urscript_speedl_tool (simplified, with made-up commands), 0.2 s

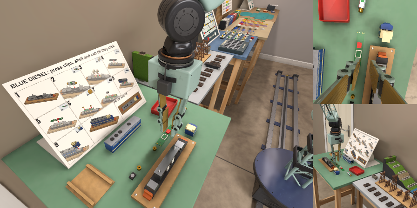R 50 419 402, 0 100 0, 84 0 -54, 26. Camera 505, 1 62 78, 100 -1 0

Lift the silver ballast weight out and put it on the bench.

speedl(in_tool([-0.172, 0.087, -0.073, 0.00, 0.00, 0.00]), a=5)
rq_move(203)
